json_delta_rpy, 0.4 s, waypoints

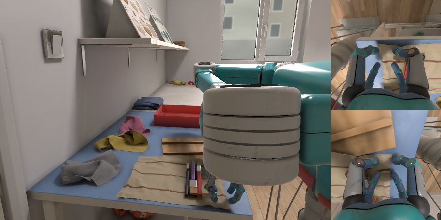R 322 -74 28, 0 1 -100, -67 74 1, 42, tips 0 -28 123, 28 0 123, 0 28 123, -28 0 123. L 327 123 27, -1 -1 -100, 74 67 -1, 42, tips 0 28 123, 27 0 123, 0 -27 123, -28 0 123. Base. Camera 405 646 371, 12 -96 -24, -99 -13 0

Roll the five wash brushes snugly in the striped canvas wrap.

{"right": {"position": {"x": 0.0, "y": -0.3, "z": -15.0}, "grip": 0.35, "thumb": {"thumb_x": 0.0, "thumb_y": -0.5, "thumb_z": 0.0}, "index": {"index_x": 1.0, "index_y": 0.0, "index_z": 0.0}, "middle": {"middle_x": 0.0, "middle_y": 1.0, "middle_z": 0.0}, "ring": {"ring_x": -1.0, "ring_y": 0.0, "ring_z": 0.0}}, "left": {"position": {"x": -0.6, "y": 0.1, "z": -14.0}, "rotation": {"roll": 0.0, "pitch": 0.1, "yaw": 0.0}, "grip": 0.35, "thumb": {"thumb_x": 0.0, "thumb_y": 0.8, "thumb_z": 0.0}, "index": {"index_x": 1.1, "index_y": 0.0, "index_z": 0.0}, "middle": {"middle_x": 0.0, "middle_y": -1.0, "middle_z": 0.0}, "ring": {"ring_x": -1.0, "ring_y": 0.0, "ring_z": 0.0}}, "base": {"forward": 0.1, "left": 0.0, "turn_left": 0.0}}
